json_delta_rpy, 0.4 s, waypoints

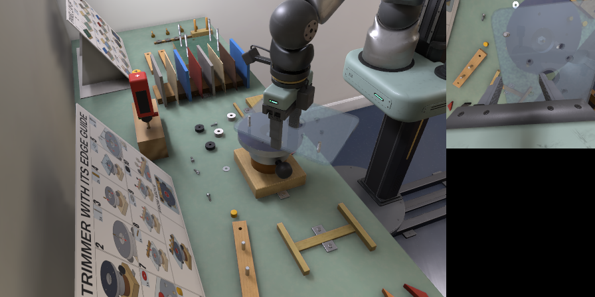R 551 308 187, -1 0 -100, -81 -58 1, 67. Base. Camera 837 805 641, -22 -72 -66, -94 33 -5

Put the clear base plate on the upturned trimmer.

{"arm": {"position": {"x": 25.2, "y": -43.4, "z": 0.2}, "rotation": {"roll": -0.6, "pitch": -0.5, "yaw": -24.7}, "grip": 0.52}, "base": {"forward": -0.2, "left": 0.0, "turn_left": 0.0}}
